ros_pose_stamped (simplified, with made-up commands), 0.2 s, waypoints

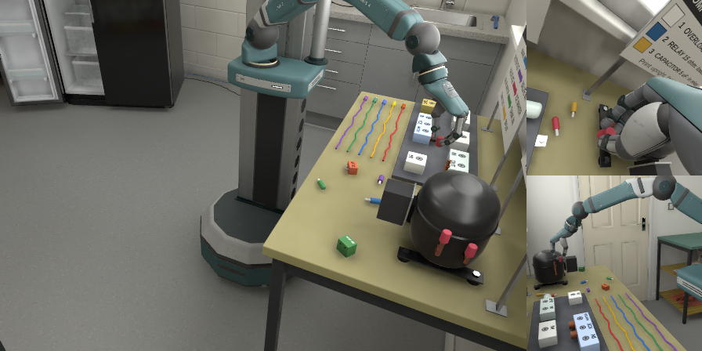R 413 636 187, 0 -1 -100, 50 86 -1, 8, tips 16 34 124, 24 56 125, 6 58 125. Base. Camera 1388 559 643, -77 -30 -57, -40 92 5
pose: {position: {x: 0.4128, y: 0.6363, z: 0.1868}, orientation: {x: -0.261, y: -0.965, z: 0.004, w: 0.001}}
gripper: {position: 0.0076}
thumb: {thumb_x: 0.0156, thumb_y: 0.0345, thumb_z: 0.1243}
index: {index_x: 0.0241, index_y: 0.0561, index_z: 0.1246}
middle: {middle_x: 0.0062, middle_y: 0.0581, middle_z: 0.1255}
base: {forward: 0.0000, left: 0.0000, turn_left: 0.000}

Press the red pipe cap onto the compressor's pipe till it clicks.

pose: {position: {x: 0.4447, y: 0.6588, z: 0.1975}, orientation: {x: -0.270, y: -0.963, z: 0.001, w: -0.001}}
gripper: {position: 0.0000}
thumb: {thumb_x: 0.0156, thumb_y: 0.0477, thumb_z: 0.1200}
index: {index_x: 0.0226, index_y: 0.0509, index_z: 0.1228}
middle: {middle_x: 0.0059, middle_y: 0.0504, middle_z: 0.1223}
